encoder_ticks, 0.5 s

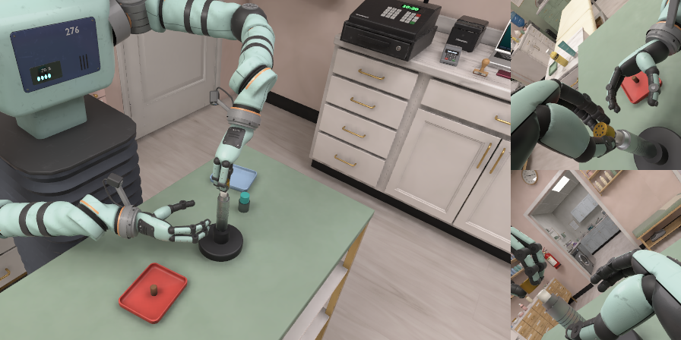R joints 12 10 -22 102 -152 19 -113, 512 -21 122, 34 94 0, 94 -34 0, 52, tips 12 6 105, 18 72 105, 3 71 105. L joints 87 46 -76 86 118 -59 -1, 531 36 183, 0 0 -100, -35 94 0, 12, tips 13 -26 104, 20 -50 106, 6 -51 105. Torso joints 312. Base. Camera 887 -429 664, -42 68 -61, 80 59 10
2190,2163,1801,3209,313,2267,760,52,12,6,105,18,72,105,3,71,105,3033,2576,1189,3025,3394,1377,2038,12,13,-26,104,20,-50,106,6,-51,105,312,0,0,2048

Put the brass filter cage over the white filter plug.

2190,2162,1801,3210,312,2268,760,52,12,6,105,18,72,105,3,70,105,3028,2571,1191,3021,3395,1377,2029,0,13,-33,102,19,-46,104,6,-50,104,312,0,0,2048
